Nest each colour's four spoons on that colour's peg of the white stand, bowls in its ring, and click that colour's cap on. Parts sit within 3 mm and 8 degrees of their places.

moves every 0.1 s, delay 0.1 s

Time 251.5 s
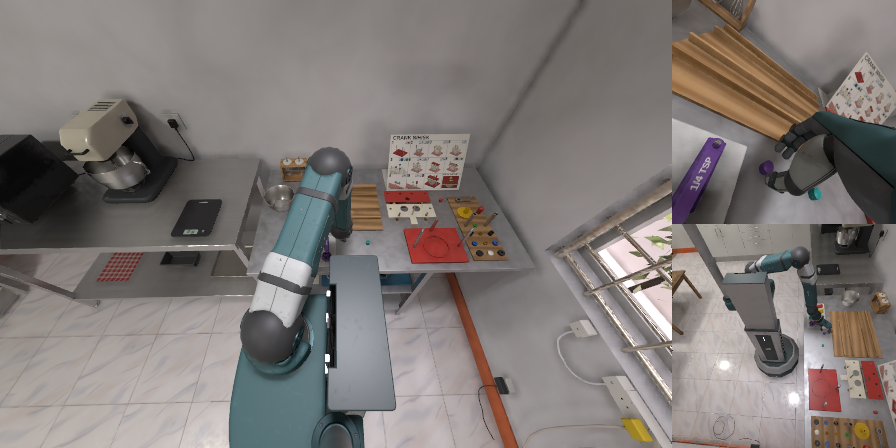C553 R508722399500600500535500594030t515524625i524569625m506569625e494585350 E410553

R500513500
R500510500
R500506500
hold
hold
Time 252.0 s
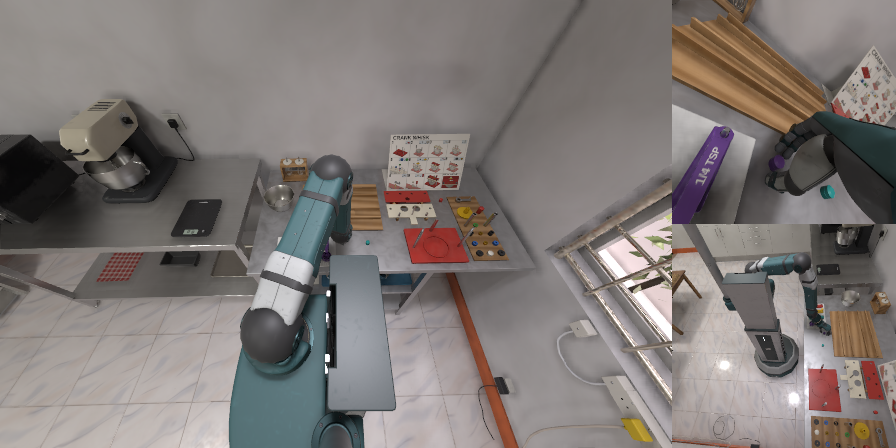C553 R508728399500600500535500594030t515524625i524569625m506569625e494589352 E410553

hold
Rt500506500i500496500m500495500
hold
Rt500506500i500495500m500495500
Rt500505500i500495500m500495500
Rt500505500i500495500m500495500
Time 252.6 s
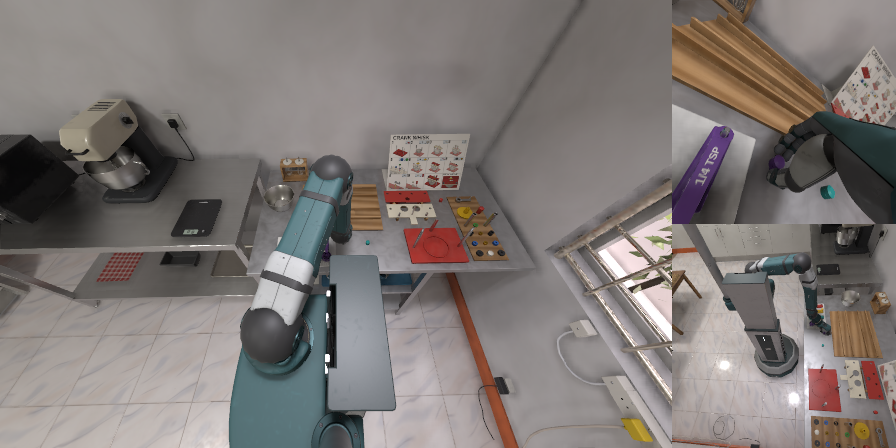C553 R508728399500600500535500594020t515530625i524565625m506564625e494589352 E410553

Rt500505500i500495500m500495500
Rt500503500i500495500m500495500
Rt501507498i499497499m500497499
Rt502519493i498493497m499493496
Rt503530487i497488495m499488493
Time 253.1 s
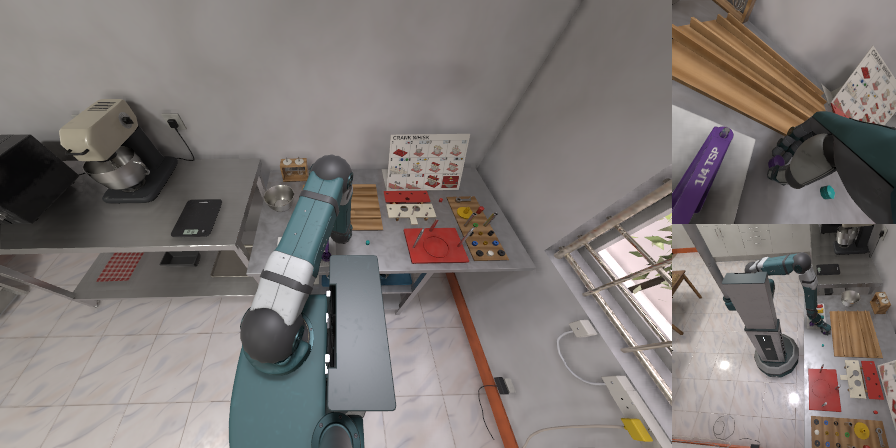C553 R508728399500600500535500594012t515533625i524560626m507560626e494589352 E410553

Rt504531485i497485494m499486492
Ri497483494m499485493
Rt503529487
Ri497483493
Ri497482493
